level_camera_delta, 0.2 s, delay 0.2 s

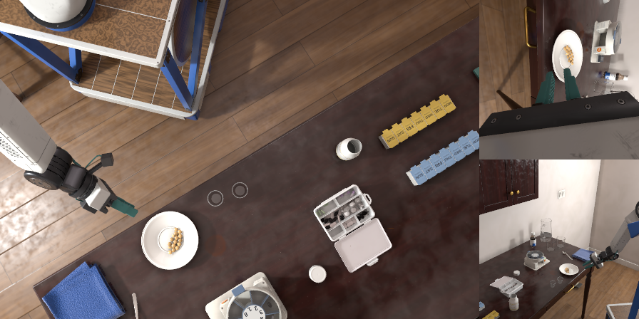R -279 1080 -18, 64 64 -42, 52 -77 -38, 18. Camera 1159, -1 100 10, 100 1 0

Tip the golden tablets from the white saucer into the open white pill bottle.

R502503498497500501500
